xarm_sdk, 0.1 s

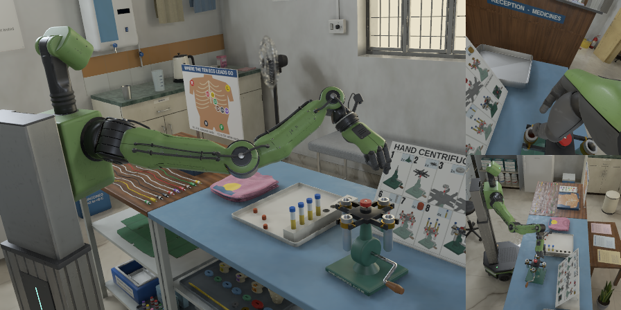R 416 -776 294, 26 -19 -95, -53 -85 2, 10, tips 15 29 124, 15 64 125, 6 44 74, -10 40 66. Base. Camera -766 -1141 791, 77 55 -33, 55 -83 -10
arm.set_servo_cartesian([415.6, -775.6, 293.9, 178.7, -18.6, -31.7])
arm.set_gripper_position(89)
arm.move_thumb(15.2, 28.6, 124.3)
arm.move_index(15.4, 63.8, 125.2)
arm.move_middle(6.2, 43.5, 74.0)
arm.move_ring(-9.9, 39.8, 65.7)
base.move(0.0, 0.0, 0.0)

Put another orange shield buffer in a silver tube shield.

arm.set_servo_cartesian([430.1, -734.8, 272.2, 174.3, -14.8, -27.7])
arm.set_gripper_position(98)
arm.move_thumb(15.3, 29.0, 124.4)
arm.move_index(14.8, 65.3, 125.7)
arm.move_middle(5.8, 43.1, 73.8)
arm.move_ring(-9.9, 39.9, 65.5)
